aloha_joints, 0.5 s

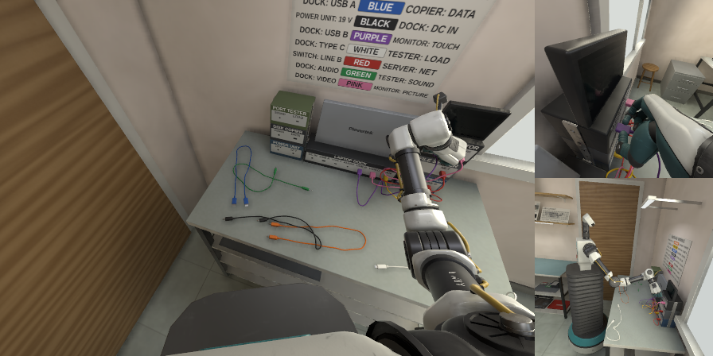R joints 30 33 73 -17 -89 111, 501 -617 1003, 44 -26 -86, -44 -90 4, 5, tips 16 33 107, 18 60 110, 7 45 63, -10 43 56, -22 42 51. Torso joints 396. Base. Head -6 51. Camera 70 -13 1493, 62 -7 -78, -11 -99 0
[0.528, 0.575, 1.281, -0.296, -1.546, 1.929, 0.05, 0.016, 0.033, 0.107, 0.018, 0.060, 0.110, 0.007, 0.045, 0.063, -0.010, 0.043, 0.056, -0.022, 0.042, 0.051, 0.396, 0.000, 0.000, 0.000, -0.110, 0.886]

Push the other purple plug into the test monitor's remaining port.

[0.503, 0.587, 1.327, -0.280, -1.565, 1.932, 0.14, 0.015, 0.026, 0.108, 0.017, 0.065, 0.109, 0.007, 0.044, 0.063, -0.010, 0.044, 0.055, -0.021, 0.042, 0.051, 0.396, 0.000, 0.000, 0.001, -0.110, 0.886]
